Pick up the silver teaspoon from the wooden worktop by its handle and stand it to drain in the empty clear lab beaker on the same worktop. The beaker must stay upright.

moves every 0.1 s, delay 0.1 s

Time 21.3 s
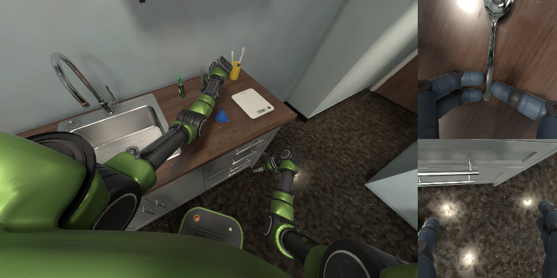C557 R590714340505592540585475547126t500425646i512574647m488574647e566652248 L500647420495599490425503566007t500513628i512488631m488488630e483603335

Lt500496501i500505500m500505500
Lt500496501i500505500m500505500
Lt500500501i500501499m500501500
Lt500499499i500502498m500502499
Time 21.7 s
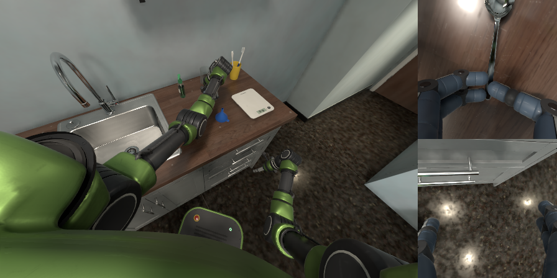C557 R590714340505592540585475547126t500425646i512574647m488574647e566652248 L500647420495599490425503566000t500509629i512493631m488492631e483603335

L499502498
L499498498t500497499i500503499m500503499
L499493498t500496499i500504499m500503499
L499485498
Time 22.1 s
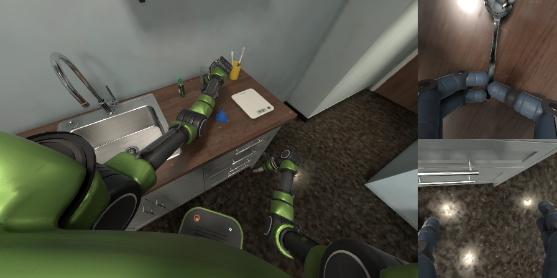C557 R590714340505592540585475547126t500425646i512574647m488574647e566652248 L500647420495599489425503566000t500509628i512493631m488492630e483603335

L499477499501500500500t500495498i500504498m500504498
L500471500506498499500t500495497i500505497m500505498
L500468501512495497500
L500468503518493494500
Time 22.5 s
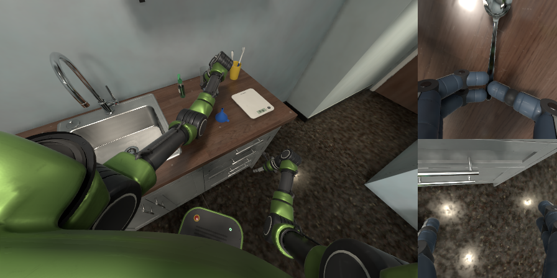C557 R590714340505592540585475547126t500425646i512574647m488574647e566652248 L500641420496600492424502565000t500509629i512493631m488493631e483603335

L500468505521493493500
L500470507522493492500
L499471509522493492500
L499471511522494491500
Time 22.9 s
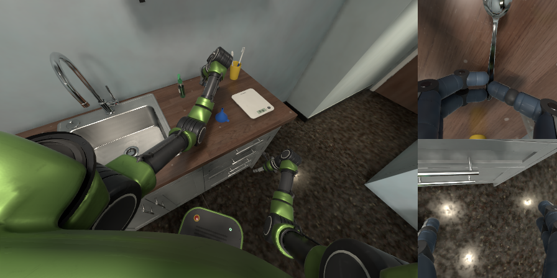C557 R590714340505592540585475547126t500425646i512574647m488574647e566652248 L500631423503599515419493558000t500509629i512493631m488493631e482610331

L499471512523495491500
L499471514523495491500
L499470515523495491500
L498468518522495491500
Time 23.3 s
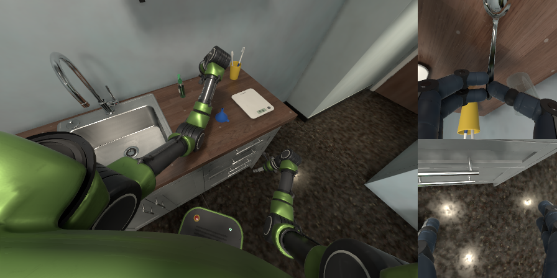C557 R590714340505592540585475547126t500425646i512574647m488574647e566652248 L500621428511591540415488551000t500509629i512493631m488493631e480615328

L498465522522495490500
L498462528522494489500
L497459534521494489500
L496456542518494489500
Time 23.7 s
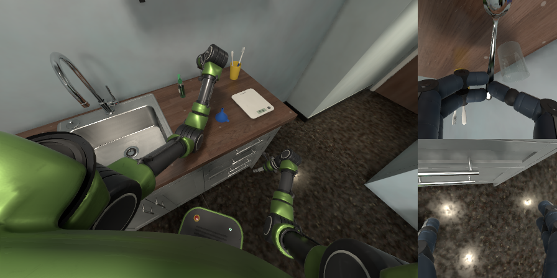C557 R590714340505592540585475547126t500425646i512574647m488574647e566652248 L500610437517577562410486542000t500509629i512493631m488493631e479617327

L495455548515494489500
L493457554511495488500
L492461557509496487500t500493496i500506496m500505497
L490470559508498485500
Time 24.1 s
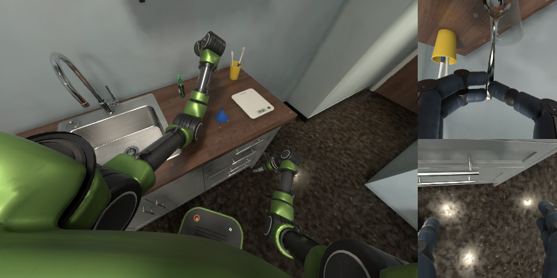C557 R590714340505592540585475547126t500425646i512574647m488574647e566652248 L499596453521563574406491534000t500509629i512493631m488493631e478608334

L489480559508500483500
L489493552507502483500
L490502542507502485500
L492505526505502489500
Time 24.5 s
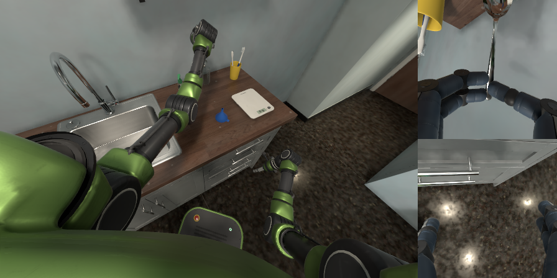C557 R590714340505592540585475547126t500425646i512574647m488574647e566652248 L496590472531552579406505534000t500509629i512493631m488493631e474592343

hold
hold
hold
hold
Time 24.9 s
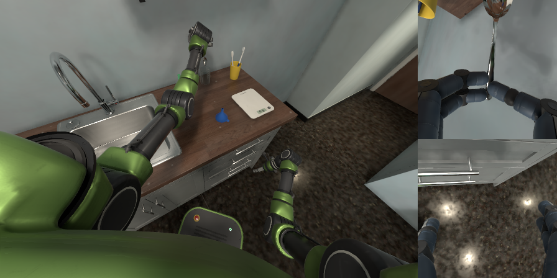C557 R590714340505592540585475547126t500425646i512574647m488574647e566652248 L495591477536547580407511535000t500509629i512493631m488493631e471588345

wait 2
L500513498
L500527497499500501500
L499541496
L499546495
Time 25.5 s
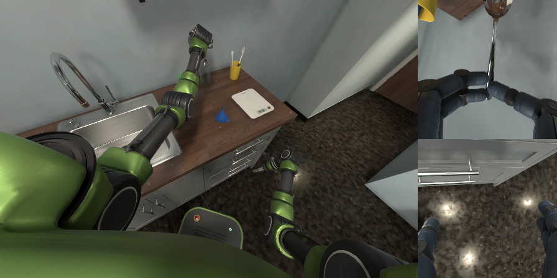C557 R590714340505592540585475547126t500425646i512574647m488574647e566652248 L495594477536547580407511535000t500509629i512493631m488493631e471589345

L498547494
L498544493
L498538494
L499530495
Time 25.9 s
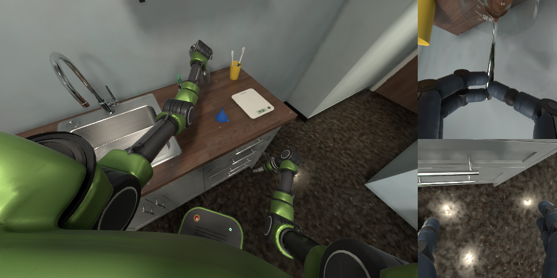C557 R590714340505592540585475547126t500425646i512574647m488574647e566652248 L494610476536548580407510535000t500509629i512493631m488493631e471597342

L499523496
L499518496
hold
hold
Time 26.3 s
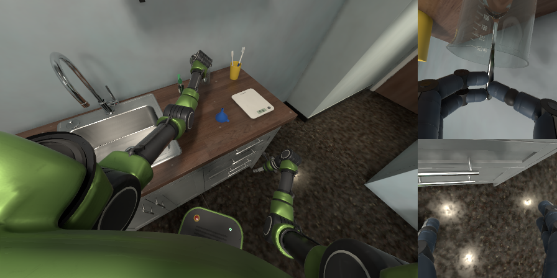C557 R590714340505592540585475547126t500425646i512574647m488574647e566652248 L494619475536548580407511535000t500509629i512493631m488493631e470601340

L500500498
hold
hold
hold
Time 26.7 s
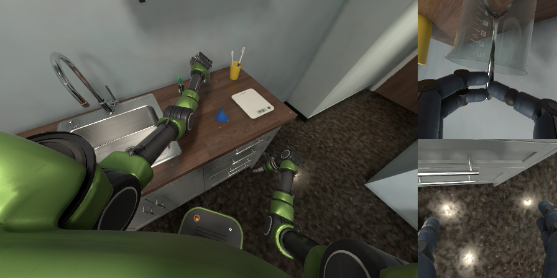C557 R590714340505592540585475547126t500425646i512574647m488574647e566652248 L494620475536548580407510535000t500509629i512493631m488493631e470602340

Lt500494496
Lt500497498i500502498m500501498
Lt500505499i500494499m500495499
L499499498t500509501i500490500m500490500
Lt500511501i500489500m500490501
hold
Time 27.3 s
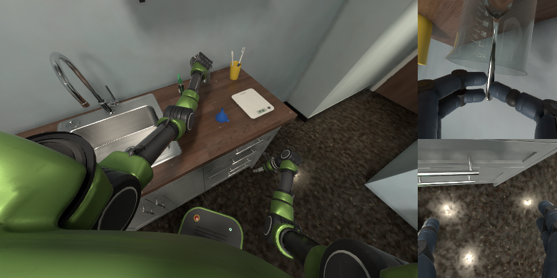C557 R590714340505592540585475547126t500425646i512574647m488574647e566652248 L494620475536548580407510535006t500513628i512489630m488489630e470602340

Lt500503500i500497500
hold
Lt500504500i500496500m500495500
L498495495t500509500i500490500m500490500
